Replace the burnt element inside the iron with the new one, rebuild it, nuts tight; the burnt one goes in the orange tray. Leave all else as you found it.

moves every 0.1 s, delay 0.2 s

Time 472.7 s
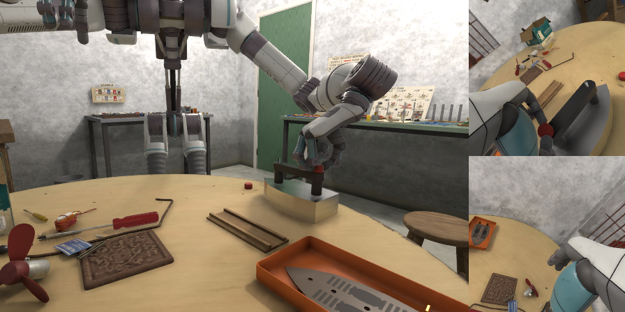C512 R422466391499600500525500403119t521486652i530630654m506630655e308447442 L551542412501600499598499520010t524463633i527421635m509444579e576496523

L500500500501504500500
L500500500501495500500t500501500i500500499
L501501500501472500500t500501500i500499499
L502501501500452500500t500505501i500496500
L502500502499446500500
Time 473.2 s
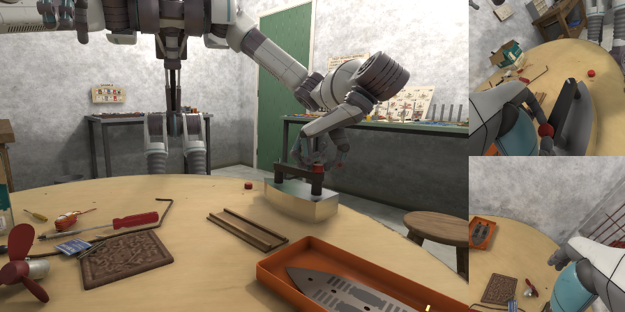C512 R422466391500600500525500403119t521486652i530630654m506630655e308447442 L551542411500600500600500495012t525465633i526419635m509446580e575494516

L502498502499447500500t500503500m500500502e498516552
L501499502499449500500m500500507e482527545
L500501502498450499500i499499500m500500507e471534538
L500501502499450499500m500500508
L500499502499451499500m500500506e464531520
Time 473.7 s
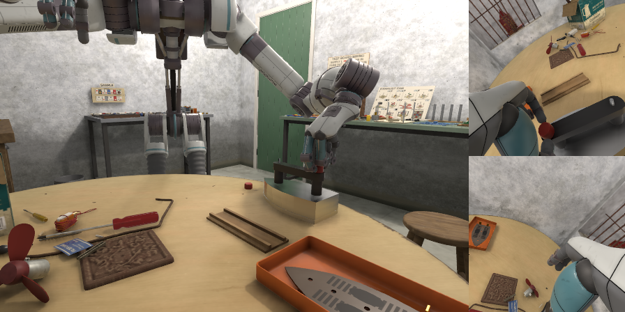C512 R422466391500600500525500403119t521486652i530630654m506630655e308447442 L552542412500600502564499577018t524469633i526416635m509446582e574503540

L500499502499450499500m500500505
L499501502499448498500
L499500502500447497500t500499500i500501500
L498500502500444498500t500495500i501504500
L498499501500444498500t500492500i501508500
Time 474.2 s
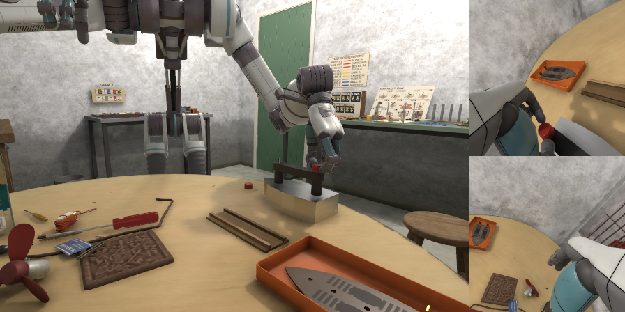C512 R422466391500600500525500403119t521486652i530630654m506630655e308447442 L552542413498600501475499597018t524469633i525415635m509446592e552521548

L498499500501463497500t500489500i501510500
L498499500501485497500t500501500i500500499
L500500500501497498500t500500498i500500498m500500497
Lt501497497i501503497m500501496
L501499500501503500500
